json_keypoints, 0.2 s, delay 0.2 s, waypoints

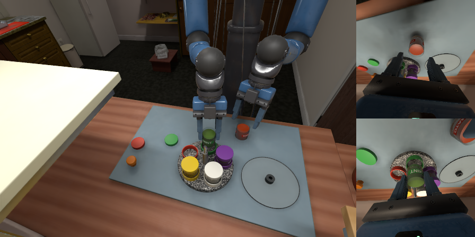R 564 -47 101, 33 8 -94, -23 97 0, 43. L 472 58 100, 31 -13 -94, 37 93 -1, 64. Base. Camera 920 16 553, -64 -29 -72, -31 94 -10
{"right": {"points": [524.7, -56.0, 214.0, 571.6, -77.5, 101.2, 557.1, -16.2, 101.1]}, "left": {"points": [434.2, 73.5, 213.2, 487.5, 96.4, 100.1, 456.3, 18.9, 100.6]}, "base": [0.0, 0.0, 0.000]}

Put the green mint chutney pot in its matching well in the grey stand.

{"right": {"points": [525.0, -54.9, 211.3, 571.4, -73.9, 98.5, 558.7, -17.8, 98.5]}, "left": {"points": [434.1, 72.0, 213.9, 487.5, 95.9, 101.2, 457.0, 18.2, 101.1]}, "base": [-0.1, 0.3, 0.000]}
